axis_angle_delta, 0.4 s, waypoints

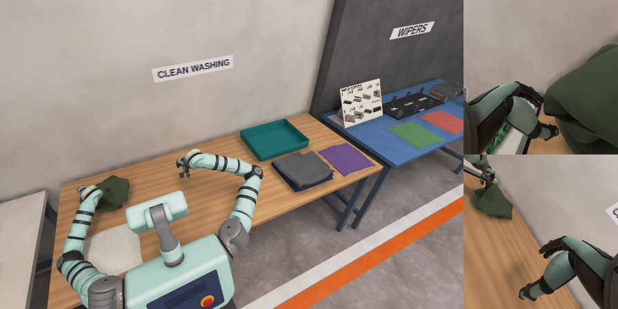R 548 -164 243, 17 1 -98, 95 26 17, 70, tips 12 -2 104, 18 80 105, 3 81 105. L 753 331 96, 32 19 -93, -80 -47 -37, 48, tips 13 -9 105, 18 -70 105, 4 -70 105. Base. Camera -310 -24 1064, 68 -33 -65, -44 -90 -2

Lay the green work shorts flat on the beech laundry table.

right position: 0.0 0.0 0.0; gripper: 7.0; thumb: 0.0 0.0 0.0; index: 0.0 0.0 0.0; middle: 0.0 0.0 0.0
left position: 0.3 0.2 -1.0; gripper: 4.9; thumb: 0.0 0.0 0.0; index: 0.0 -0.1 0.0; middle: 0.0 0.0 0.0
